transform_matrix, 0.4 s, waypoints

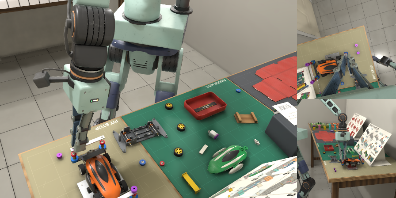R 585 -15 100, 14 -14 -98, -71 -70 0, 9. Base. Camera 951 201 576, -76 -12 -64, -21 97 6
matrix: 0.689 -0.711 0.142 0.585 -0.697 -0.703 -0.141 -0.015 0.200 -0.002 -0.980 0.100; gripper: 0.009
base: 0.000 0.000 0.000

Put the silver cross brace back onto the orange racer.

matrix: 0.688 -0.711 0.145 0.586 -0.698 -0.703 -0.135 -0.016 0.198 -0.008 -0.980 0.090; gripper: 0.000
